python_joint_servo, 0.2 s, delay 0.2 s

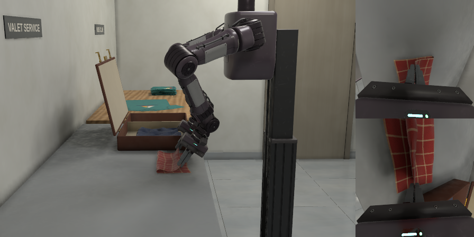R joints 73 23 -139 113 -24 -67 66, 340 -101 36, 56 2 -83, 83 3 56, 2. L joints 75 29 -146 117 -11 -68 58, 329 143 36, 56 1 -83, 83 2 56, 2. Torso joints 857. Base. Camera 333 1733 571, 1 -98 -21, -100 0 0
right.servo_j([1.269, 0.410, -2.428, 1.975, -0.420, -1.170, 1.148])
right.gripper.move(0.002)
left.servo_j([1.305, 0.506, -2.550, 2.034, -0.185, -1.190, 1.007])
left.gripper.move(0.002)
torso.move(0.857)
base.move(0.000, 0.000, 0.000)

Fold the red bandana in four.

right.servo_j([1.269, 0.412, -2.426, 1.975, -0.423, -1.171, 1.148])
right.gripper.move(0.000)
left.servo_j([1.287, 0.534, -2.532, 2.036, -0.153, -1.194, 0.947])
left.gripper.move(0.001)
